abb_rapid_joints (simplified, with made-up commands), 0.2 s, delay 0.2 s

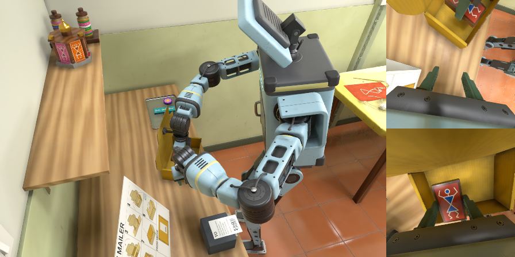R joints 90 -11 -102 61 86 -76 78, 439 120 98, 0 -1 -100, -6 -100 1, 58. L joints 87 68 -92 113 91 -68 -28, 390 296 143, -1 -27 -96, -95 -31 9, 55. Torso joints 505. Base. Camera 297 1010 1095, 7 -74 -67, -100 -9 0
T_ROB_R: MoveAbsJ [90.0,-11.4,-102.4,61.2,85.6,-76.4,77.7], v10, fine, tool0;
T_ROB_R: g_MoveTo 57.6;
T_ROB_L: MoveAbsJ [86.6,67.9,-91.7,113.5,90.7,-68.0,-27.7], v10, fine, tool0;
T_ROB_L: g_MoveTo 55.2;
Set_torso [505.2];
Set_base [0.0,0.0,0.0];

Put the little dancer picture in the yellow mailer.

T_ROB_R: MoveAbsJ [83.4,-18.3,-103.7,46.0,83.2,-72.8,70.8], v400, fine, tool0;
T_ROB_R: g_MoveTo 55.6;
T_ROB_L: MoveAbsJ [86.6,67.9,-91.7,113.5,90.8,-68.0,-27.8], v10, fine, tool0;
